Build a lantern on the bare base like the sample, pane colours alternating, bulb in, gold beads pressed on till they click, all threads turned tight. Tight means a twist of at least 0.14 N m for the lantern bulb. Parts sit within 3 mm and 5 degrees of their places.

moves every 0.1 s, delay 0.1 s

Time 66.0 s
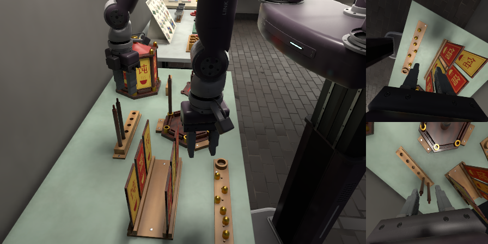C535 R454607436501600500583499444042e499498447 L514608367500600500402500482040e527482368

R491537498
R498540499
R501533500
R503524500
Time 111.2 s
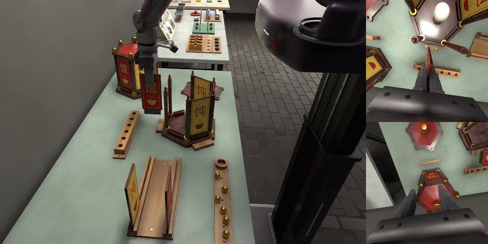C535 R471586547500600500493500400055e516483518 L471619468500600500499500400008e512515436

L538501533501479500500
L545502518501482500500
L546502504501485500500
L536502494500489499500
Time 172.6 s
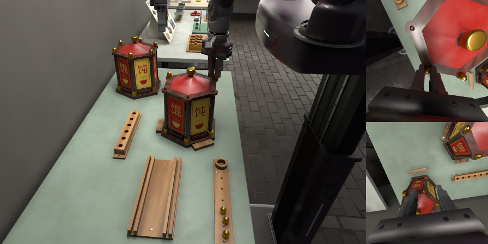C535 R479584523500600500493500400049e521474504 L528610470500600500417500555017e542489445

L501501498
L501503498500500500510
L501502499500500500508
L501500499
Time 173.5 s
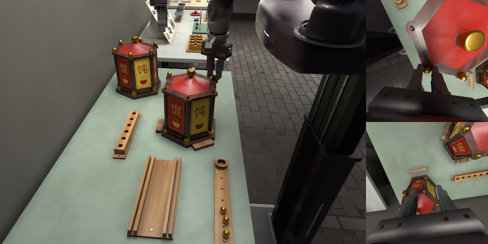C535 R479585523500600500493500400049e521474504 L528610470500600500417500555025e542489444

L501477478500498500500
L501486464500497500500
L500495451500496500500
L500500446500496500500
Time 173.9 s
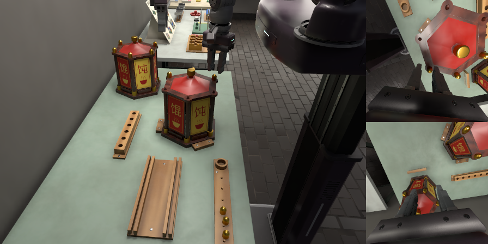C535 R479584523500600500493500400049e521474504 L528601461500600500415500553029e542479438

L500501445499496500503
L501503445499495500500
Re500499500 L501506445499494501500e490501472
L501511445499494501500e485507474
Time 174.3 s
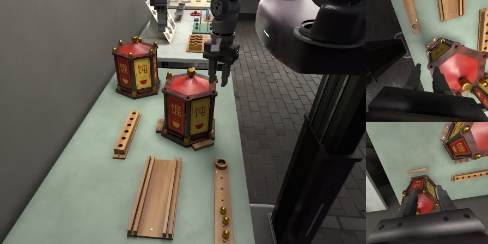C535 R479584523500600500493500400049e521474505 L528602438500600501412500547032e538476427

Re499501500 L501516447499494500500e472512480
L500520449500493500500e467519479
L500525450499492500503
L501528452499492501500
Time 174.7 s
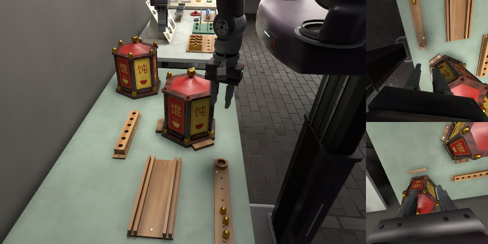C535 R479584523500600500493500400049e521474505 L529608416500600501408500538032e528481416

L501530454499492501500
L501532454499492501500
L501533454499492501500
L501532454499492501500
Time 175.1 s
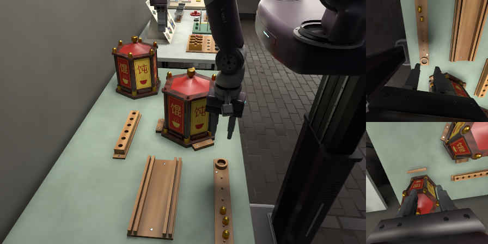C535 R479584523500600500493500400049e521474505 L530621396501600501404500527035e516495399

L501532455499492500503
L501532455499492500500
L501532456499492501500
L501534460498493501500
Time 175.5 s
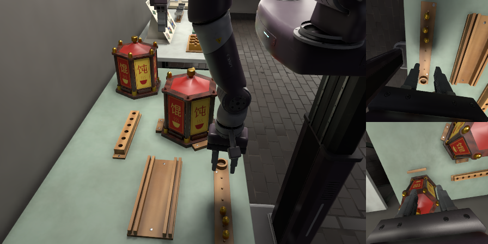C535 R479584523500600500493500400049e521474505 L531635377501600501401501515038e514510373

L501536466498494500500
L501531480499496500500
L501523492
L501512498
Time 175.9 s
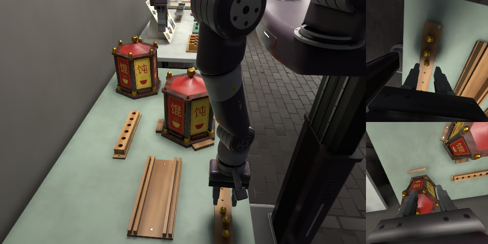C535 R479584523500600500493500400049e521474505 L531650364501600501400500507038e518524357

hold
hold
L501500500
L501501500500499500497
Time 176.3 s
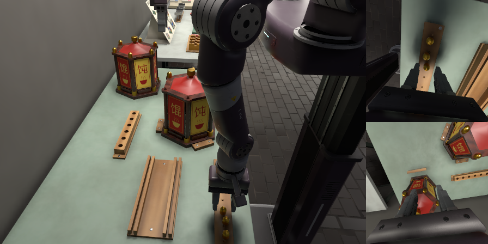C535 R479584523500600500493500400049e521474505 L531653363500600500400500507038e519527357

L501505501
L502510503500500500495
L502513503
L501512501
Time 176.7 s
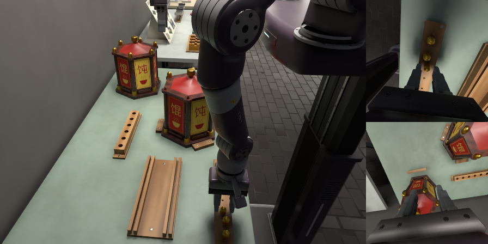C535 R479584523500600500493500400049e521474505 L531655364501600500400501506030e519530357

L501507500
hold
hold
L501499500500500501470
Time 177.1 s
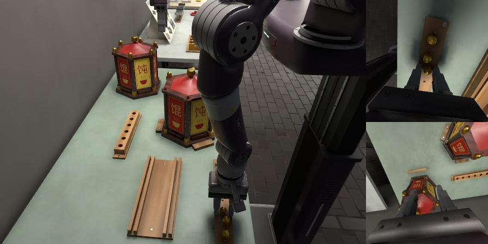C535 R479584523500600500493500400049e521474505 L532659364501600500400501506030e519533358

hold
hold
hold
L500498500
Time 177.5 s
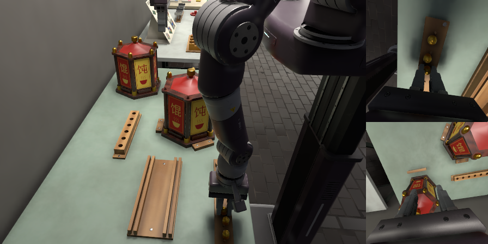C535 R479584523500600500493500400049e521474505 L532659364500600500400500506017e519533358

L500490500
L500480501
L497469509500502500500
L493460518500504499500
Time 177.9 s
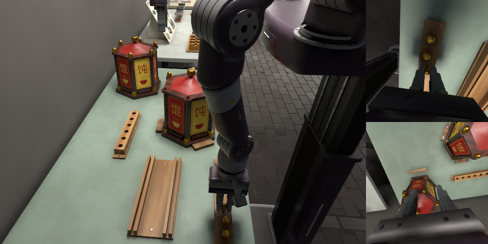C535 R479584523500600500493500400049e521474505 L531653365499600500400499506017e518529358

L488460528500506499500
L485463535501507500500
L483465538501508500500
L483466539501508500500
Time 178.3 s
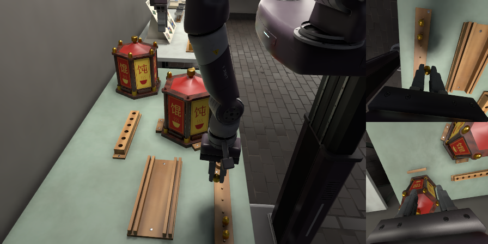C535 R479584523500600500493500400049e521474505 L525636377500600499401500515017e513512373

L483466539501508500500
L483467538501508500500
L483466538501509499500
L483467538501509499500
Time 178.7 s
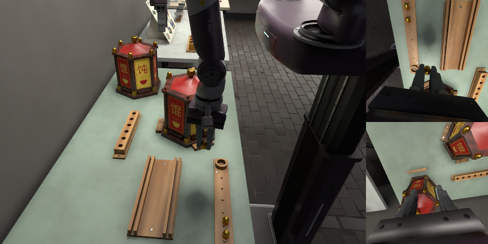C535 R479584523500600500493500400049e521474505 L516622393499600499404500528017e513496392

Re499502500 L482468539501508500500e508470529
L481470540501508500500
L480473542501507499500
L479477544500507499500
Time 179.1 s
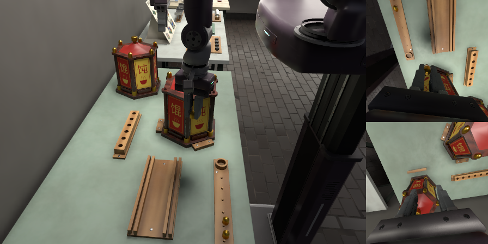C535 R479584523500600500493500400049e521474505 L508609410500600500408500539017e517483406

L479482546500507500500
L478487547501507500500
L478492548501506500500
L477496548501505500500
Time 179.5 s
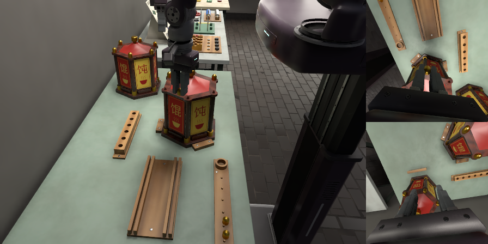C535 R479584523500600500493500400049e521474505 L497602429500600499412501548017e520479416

L478499546501505500500
L480501543501505500500
L486506531501503501500
L493510517
